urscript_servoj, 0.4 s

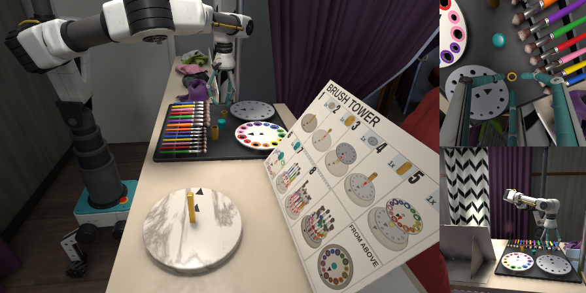R joints 112 25 -113 78 -71 79 109, 610 -54 64, 0 0 -100, -48 88 0, 44, tips 0 -28 200, 25 14 200, -24 14 200. Torso joints 283. Base. Camera 489 -973 466, 9 83 -56, 99 -11 0
servoj([1.9634, 0.4339, -1.9663, 1.3548, -1.2449, 1.3771, 1.9038])
rq_move(192)
set_thumb([0.000, -0.028, 0.200])
set_index([0.025, 0.014, 0.200])
set_middle([-0.024, 0.014, 0.200])
set_torso([0.283])
set_base([0.000, 0.000, 0.0000])

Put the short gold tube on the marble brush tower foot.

servoj([1.9533, 0.4258, -1.9719, 1.3454, -1.2508, 1.3735, 1.9027])
rq_move(193)
set_thumb([0.000, -0.029, 0.200])
set_index([0.024, 0.014, 0.200])
set_middle([-0.024, 0.013, 0.200])
set_base([0.000, 0.000, -0.0002])
